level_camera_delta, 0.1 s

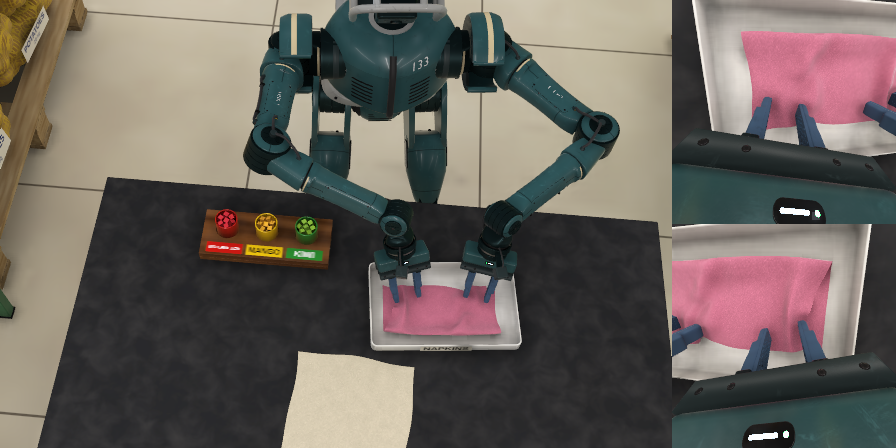R 171 1790 861, 16 91 -38, -97 6 -25, 39. L 326 1789 861, -15 91 -38, -97 -7 24, 35. Base. Camera 1812, 1 87 50, 100 -1 0

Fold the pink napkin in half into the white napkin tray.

R499502499500500500501 L500501499500500500505 B500500500
